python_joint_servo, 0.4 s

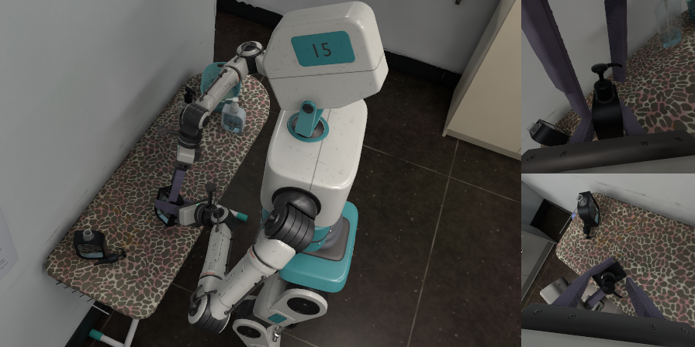R joints 71 34 -87 112 70 -65 -117, 424 -15 849, 14 38 -92, 27 -90 -33, 83. L joints 29 30 -85 113 -28 -62 -128, 449 1 787, 82 -33 -47, -53 -75 -39, 45. Torso joints 361. Base. Camera 48 920 2207, 8 -62 -78, -96 -25 10
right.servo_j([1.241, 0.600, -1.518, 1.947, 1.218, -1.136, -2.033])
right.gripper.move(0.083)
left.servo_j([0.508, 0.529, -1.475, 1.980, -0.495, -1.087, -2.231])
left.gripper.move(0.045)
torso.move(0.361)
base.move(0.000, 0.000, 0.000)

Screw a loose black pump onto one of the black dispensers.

right.servo_j([1.311, 0.596, -1.600, 1.942, 1.246, -1.084, -2.671])
left.servo_j([0.506, 0.529, -1.476, 1.978, -0.498, -1.086, -2.230])
left.gripper.move(0.035)
torso.move(0.362)
